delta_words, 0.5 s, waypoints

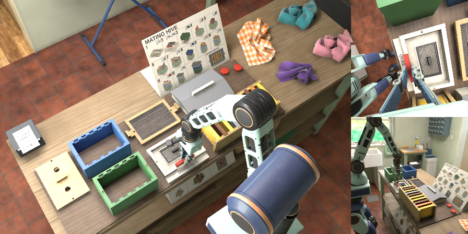R 67 1464 680, -6 100 -5, -57 1 82, 13. Base. Camera 2403, 1 86 51, 100 -2 0

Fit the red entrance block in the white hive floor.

R right 1 down 8 away 2 close 13 B500500500
